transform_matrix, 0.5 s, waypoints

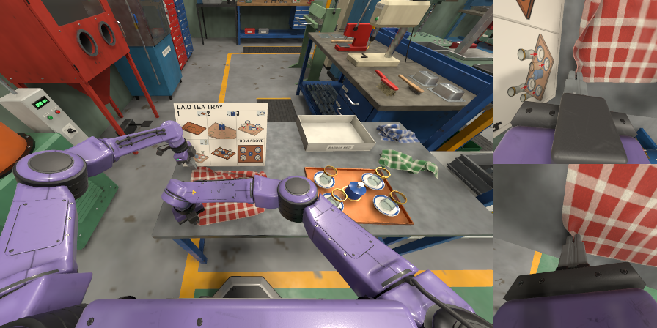R 374 202 814, 0 0 -100, 58 -82 0, 2. L 617 252 849, 0 -18 -98, -100 -1 0, 2. Base. Head 0 50. Camera 127 0 1452, 64 0 -77, 0 -100 0
right matrix: 0.816 0.578 -0.002 0.374 0.578 -0.816 0.000 0.202 -0.002 -0.001 -1.000 0.814; gripper: 0.002
left matrix: 0.007 -1.000 -0.001 0.617 -0.984 -0.006 -0.177 0.252 0.177 0.002 -0.984 0.849; gripper: 0.002
base: 0.000 0.000 0.000
head: 0.002 0.872

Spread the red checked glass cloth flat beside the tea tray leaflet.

right matrix: 0.797 0.604 -0.002 0.373 0.604 -0.797 0.000 0.187 -0.002 -0.001 -1.000 0.839; gripper: 0.000
left matrix: 0.178 -0.984 -0.009 0.610 -0.971 -0.174 -0.164 0.253 0.160 0.038 -0.986 0.871; gripper: 0.000
